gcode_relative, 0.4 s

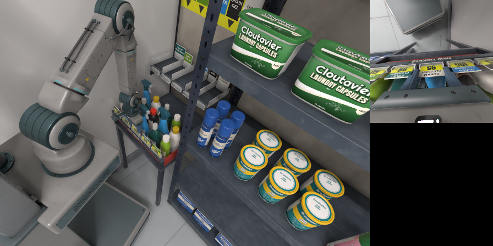R 420 3 158, 9 -3 -100, 31 95 0, 64. Base. Camera -118 -442 1000, 63 20 -75, 45 -88 14

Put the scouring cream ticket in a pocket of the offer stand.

G91 G1 X0.7 Y-8.0 Z59.9 A-0.4 B1.1 C0.7 S54.1
